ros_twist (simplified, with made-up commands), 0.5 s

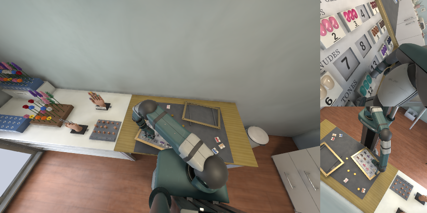R 303 307 35, -36 8 -93, -23 -97 0, 28, tips 16 18 124, 15 77 126, 7 45 62. Base. Camera 11 181 967, 56 6 -83, 11 -99 0

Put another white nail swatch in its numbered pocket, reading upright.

twist: {linear: {x: -0.001, y: -0.001, z: 0.009}, angular: {x: 0.00, y: 0.00, z: 0.00}}
gripper: {position: 0.034}
thumb: {thumb_x: 0.000, thumb_y: -0.005, thumb_z: -0.001}
index: {index_x: 0.000, index_y: 0.000, index_z: 0.000}
middle: {middle_x: 0.000, middle_y: 0.000, middle_z: 0.000}
cmd_vel: {linear: {x: 0.000, y: 0.000}, angular: {z: 0.000}}
